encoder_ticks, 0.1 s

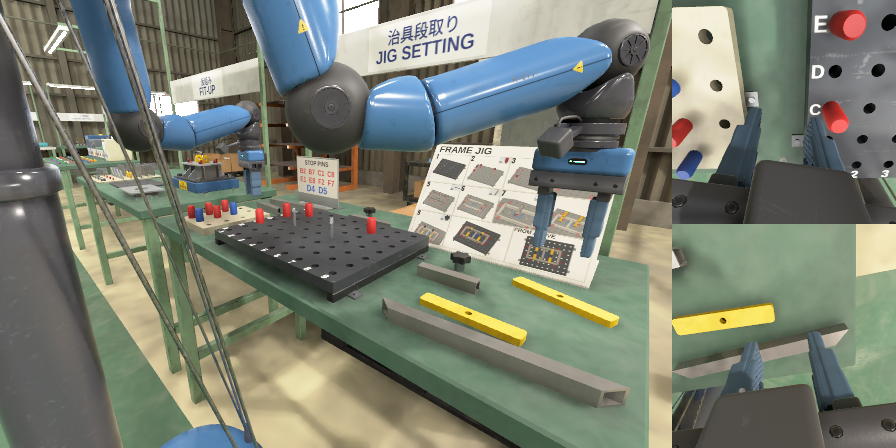R joints 42 12 95 0 -107 -42, 397 -500 162, 0 0 -100, 0 -100 0, 42. L joints 14 -2 105 1 -104 -25, 413 294 126, 0 -1 -100, -21 -98 1, 40. Torso joints 831. Base. Camera -103 -557 306, 69 66 -29, 69 -72 0
2525,2184,3129,2048,830,1571,42,2203,2026,3248,2055,869,1759,40,831,0,0,2048

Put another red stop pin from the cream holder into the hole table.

2524,2184,3130,2047,830,1571,43,2320,2025,3247,2048,870,1640,40,831,0,0,2048
